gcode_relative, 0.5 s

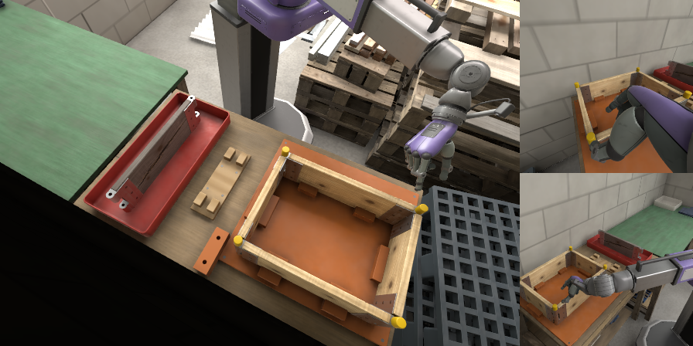R 787 -241 213, 62 -20 -76, -31 -95 0, 35, tips 15 10 122, 15 85 122, 6 36 86, -8 31 78, -18 32 71. Base. Camera 716 -732 745, -33 33 -88, 65 76 3

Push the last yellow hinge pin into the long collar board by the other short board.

G91 G1 X-22.1 Y6.9 Z24.1 A0.0 B0.0 C0.0 S35.7
